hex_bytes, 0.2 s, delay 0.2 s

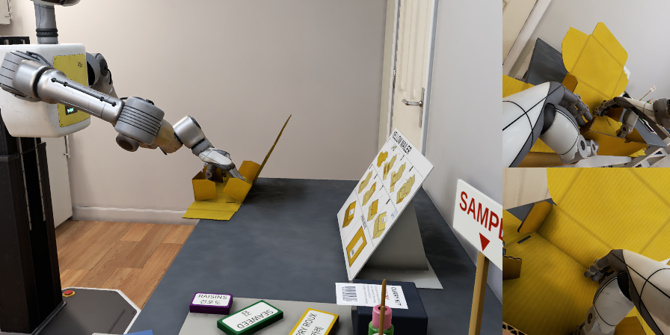R -95 498 1574, 1 100 -1, 98 -1 -20, 92, tips 10 -2 134, 25 105 136, 6 107 134, -11 107 131. L -134 461 1717, -18 25 -95, -98 0 19, 32, tips 15 -26 134, 25 -76 135, 6 -73 135, -11 -73 131. Base. Camera 1275, 0 26 97, 100 1 0

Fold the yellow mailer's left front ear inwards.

8008008008008008001F080080080080080080080080080080080080078B86C6348008008008807F682E8038027E47FE8007DF7FB8007DA800800800800
